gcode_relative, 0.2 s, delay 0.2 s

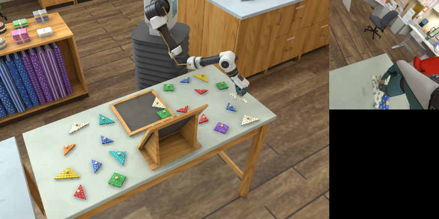R 594 -336 77, 0 0 -100, 98 -18 0, 1, tips 15 35 125, 16 59 126, 7 44 66, -10 41 59, -22 40 53. Base. Camera 668 -1726 1182, -27 68 -68, 94 35 -2

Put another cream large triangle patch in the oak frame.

G91 G1 X-0.2 Y0.6 Z0.3 A0.0 B0.0 C0.0 S0.0
M100 (base) 0.1 31.9 -5.7
